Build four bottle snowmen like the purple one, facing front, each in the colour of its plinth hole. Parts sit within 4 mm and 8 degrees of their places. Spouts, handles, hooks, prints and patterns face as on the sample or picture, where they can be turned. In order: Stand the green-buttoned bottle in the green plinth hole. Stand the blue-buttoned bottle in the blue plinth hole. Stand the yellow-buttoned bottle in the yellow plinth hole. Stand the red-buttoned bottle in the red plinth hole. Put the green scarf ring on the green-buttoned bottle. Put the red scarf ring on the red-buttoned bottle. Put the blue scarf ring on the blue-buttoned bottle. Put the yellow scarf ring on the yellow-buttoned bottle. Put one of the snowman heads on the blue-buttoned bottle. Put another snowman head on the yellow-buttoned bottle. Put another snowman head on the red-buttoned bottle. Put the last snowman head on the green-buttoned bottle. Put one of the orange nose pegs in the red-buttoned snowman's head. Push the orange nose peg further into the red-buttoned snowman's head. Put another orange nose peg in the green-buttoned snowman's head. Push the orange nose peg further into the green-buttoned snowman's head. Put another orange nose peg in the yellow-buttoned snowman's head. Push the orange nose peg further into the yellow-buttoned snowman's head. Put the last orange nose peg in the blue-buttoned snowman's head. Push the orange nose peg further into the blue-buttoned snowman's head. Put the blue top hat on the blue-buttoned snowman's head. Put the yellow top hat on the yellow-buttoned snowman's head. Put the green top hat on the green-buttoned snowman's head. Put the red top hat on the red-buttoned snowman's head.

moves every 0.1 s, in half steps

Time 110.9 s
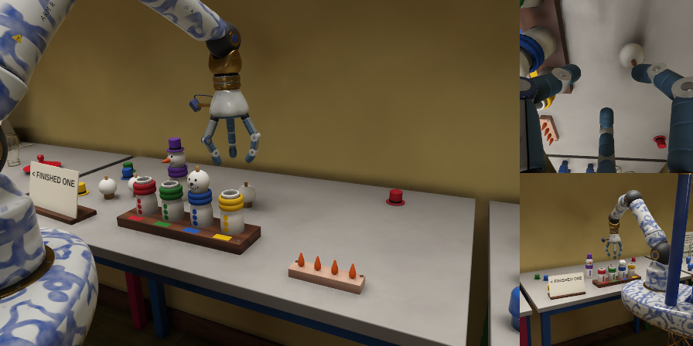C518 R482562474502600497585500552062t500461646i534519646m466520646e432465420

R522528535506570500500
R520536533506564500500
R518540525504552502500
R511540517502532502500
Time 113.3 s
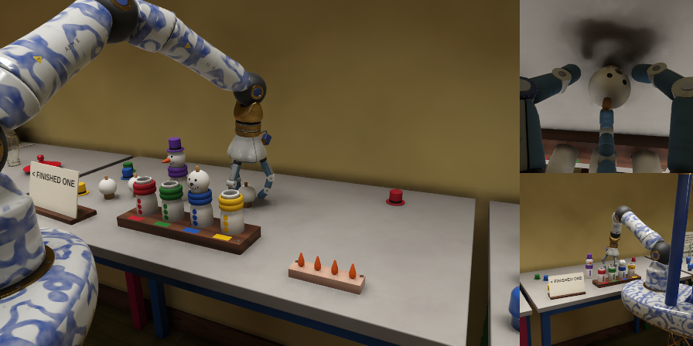C518 R486587483490599506549510414062t500461646i534519646m466520646e437486434

hold
R502500500500502500500t500504500i496498500m504497500
R504500502502502500500
Rt500505500i496498500
Rt500504500i496498500m504498500
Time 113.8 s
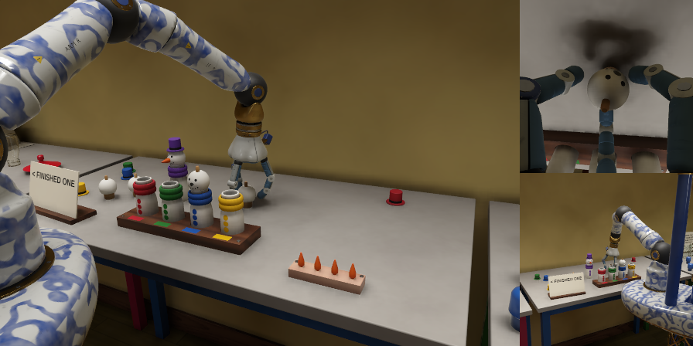C518 R487587483490599507549511413054t500465646i530518646m470517646e437486434

Rt500504500i496498500m504498500
Rt500504500i496497500m504498500
Rt500504500i496497500m504498500
Rt500504500i496497500m503498500
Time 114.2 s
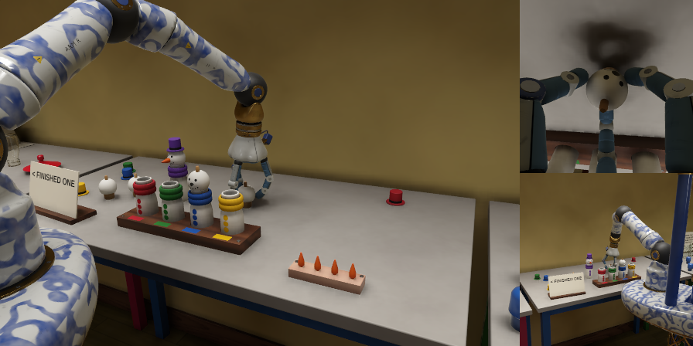C518 R487587483490599507549511413044t500470646i526515647m474515646e437486434

R500494500t500504500i500501500m499500500
R500486500t500504499i494497498m505497498
R500478500t500511496i483491493m516491494
R500478500t500518492i474485487m526485487
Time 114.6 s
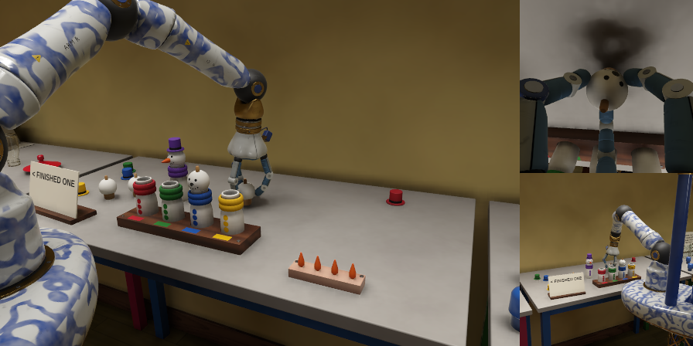C518 R487585483490599507549511413041t500473646i525514646m475515646e437485434

R500484500t500520491i473484485m527485486
hold
hold
hold
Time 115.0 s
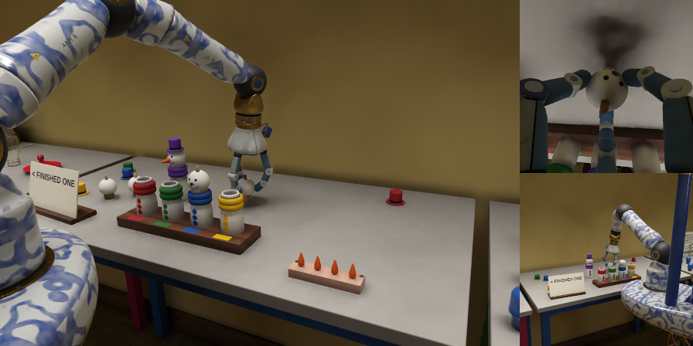C518 R487583483490599507549511413039t500473646i524514646m476514646e436484433

R500476494500498500500
R499452488500492500500
R497446478502470496500
R496452472504444494500
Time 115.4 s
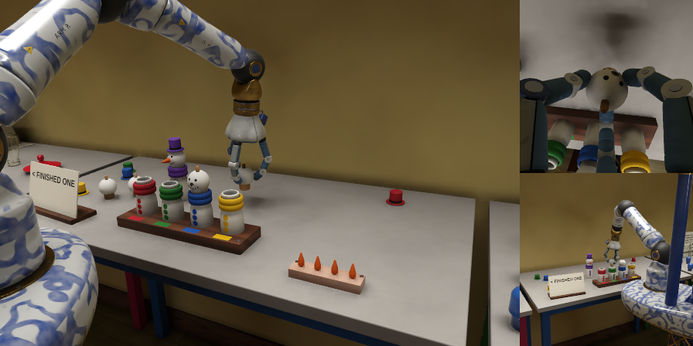C518 R486574480491599507563511423039t500473646i524514646m476514646e435478430

R496460470503432492500
R496468470501428492500
R496472472502428494500
R496476474502428494500
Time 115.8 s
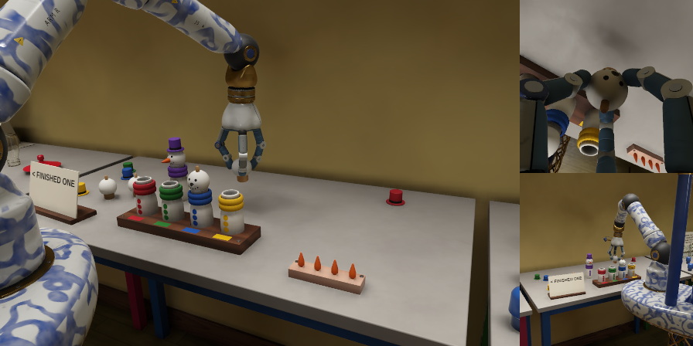C518 R486567473494600506594508467039t500473646i524513646m476514646e434469423

R496478474502426494500
R496480474502426494500
R496482474502428494500
R496484476499428492500
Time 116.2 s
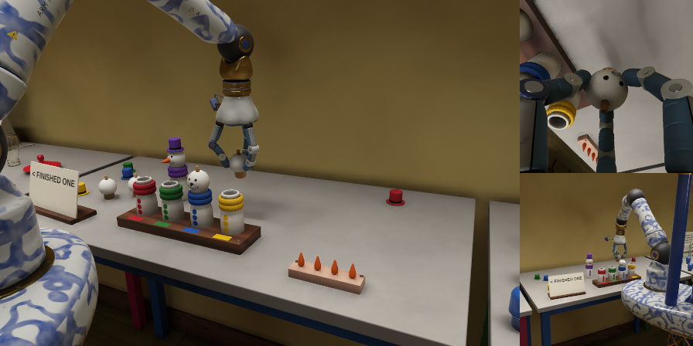C518 R485563468497600505598502522039t500473646i524513646m476514646e434463416

R496484476499428492500
R496484476500426494500
R498484476500426494500
R496486476498428494500
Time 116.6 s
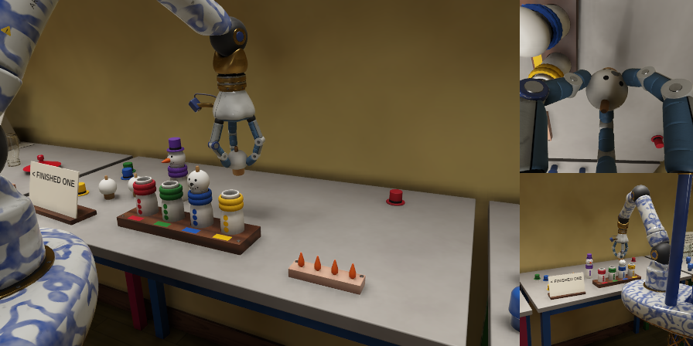C518 R484559462500600504571497571039t500473646i524513646m476514646e434458410

R496486474496428494500
R496484474496426496500i473486485m526486486
R496486474498426496500
R496486474498428494500
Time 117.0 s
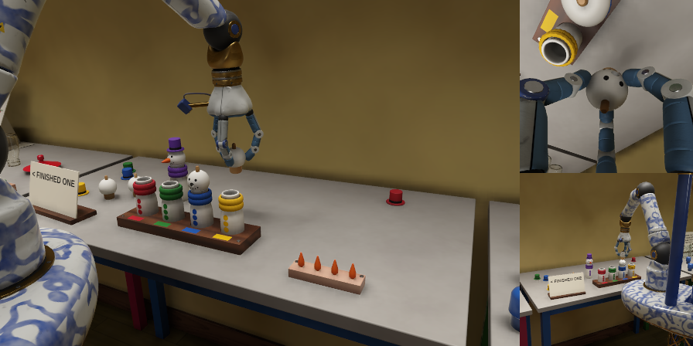C518 R483556457503600503522496597039t500473646i524514646m476514646e434454403

R496486474496428494500
R496486472494428496500
R496486470494428496500
R496488466494428496500
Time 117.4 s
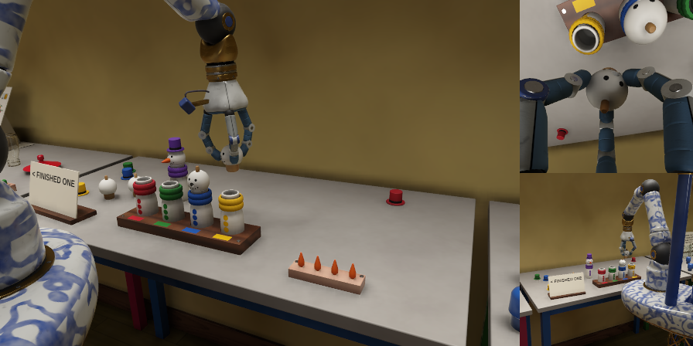C518 R482553450505600502467500595039t500473646i524514646m476514646e433451397

R495490462494426496500
R495492460494428496500
R493502460494436496500
R493514462494446496500
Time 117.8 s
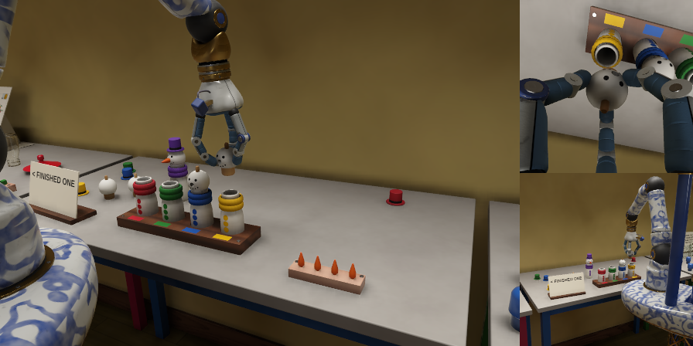C518 R481553442508600501425505566039t500473646i524514646m476514646e431448390

R498526474496466498500
R499530488498486500500
R500520496498496500500
hold
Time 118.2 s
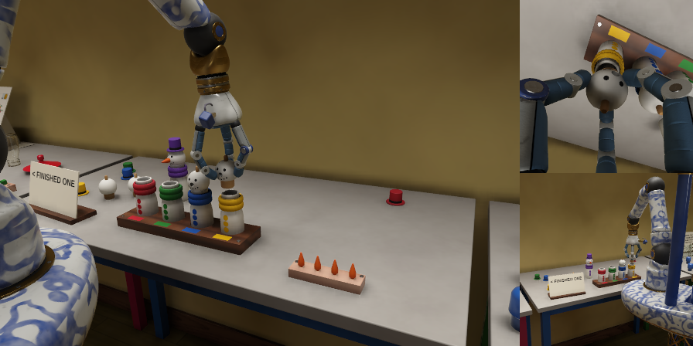C518 R481558439508600500418507557039t500473646i524514646m476514646e432448390

hold
hold
R502504502
R504506504
R504508504
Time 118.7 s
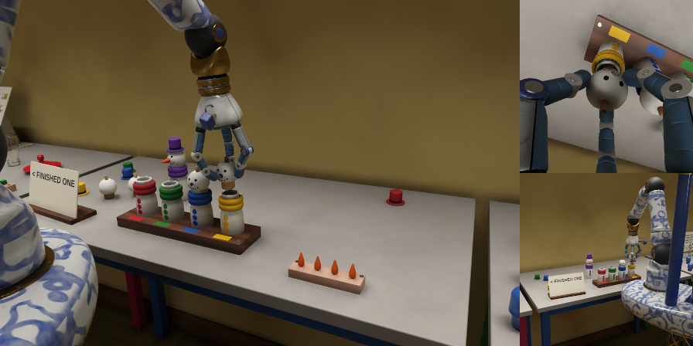C518 R482559439508600500418507557039t500473646i524514646m476514646e433448390

R502510502
R502512502
R500514500
R500516500
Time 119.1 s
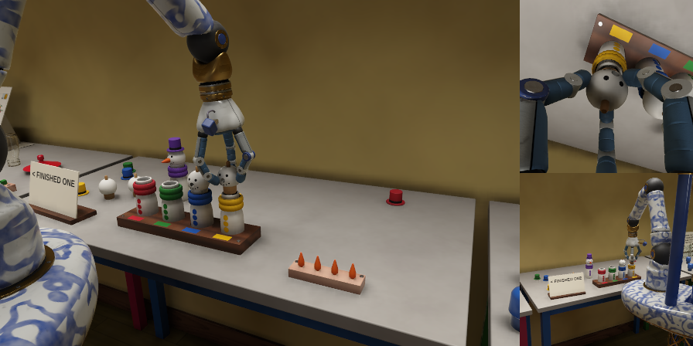C518 R482562439508600500418507557039t500473646i524514646m476514646e434449392

R500518500
R500518500
R500516500
hold
